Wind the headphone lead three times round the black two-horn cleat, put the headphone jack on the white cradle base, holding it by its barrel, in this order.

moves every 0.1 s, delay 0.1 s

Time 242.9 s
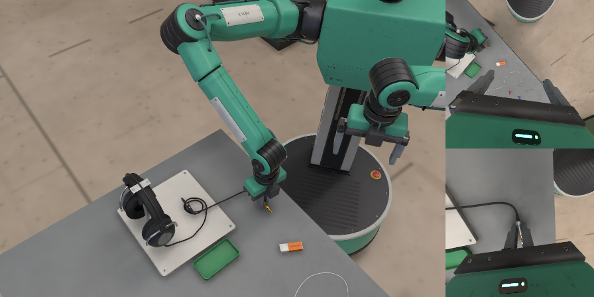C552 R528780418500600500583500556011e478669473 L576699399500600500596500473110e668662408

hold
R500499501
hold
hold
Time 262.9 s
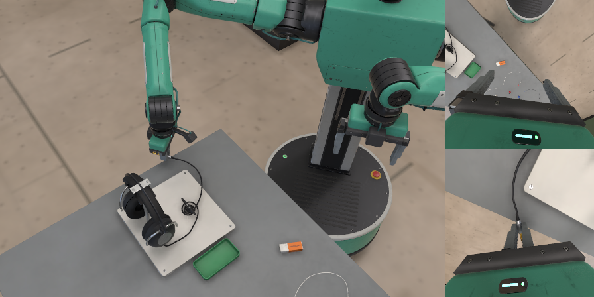C552 R455775454494600504482502402011e454685539 L577699398500600500596500473110e668662408

R515497457499459495500e506485452
R510499461499467495500
R506502468499476497500
R503504477499483499500
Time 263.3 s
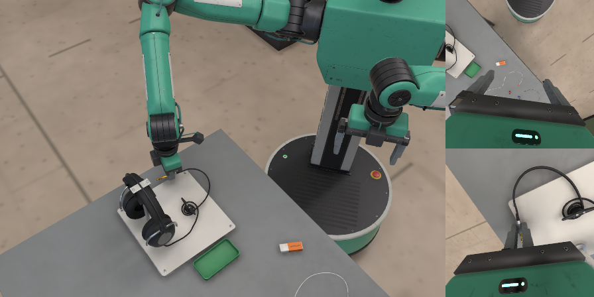C552 R460774436499600501544501410011e456677519 L577699398500600500596500473110e668662408

R501506487499489499500
R501506494499494500500e504498485
hold
R501499499
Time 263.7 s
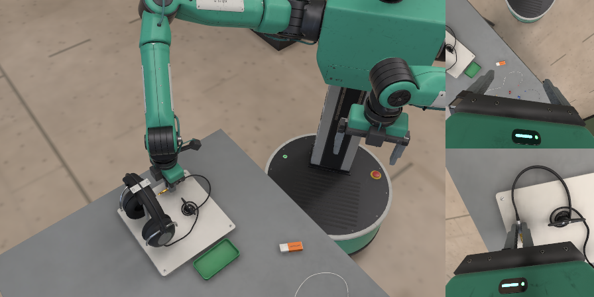C552 R460778429500600500560500420011e458676511 L576699399500600500596500473110e668662408

R501499501500500500500
R501499501
R501499501500500500515
hold
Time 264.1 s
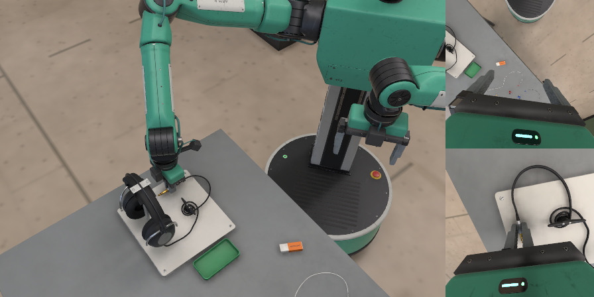C552 R460778429500600500560500420011e458676510 L576699398500600500596500473110e668662408

hold
hold
R501493501
R502481501
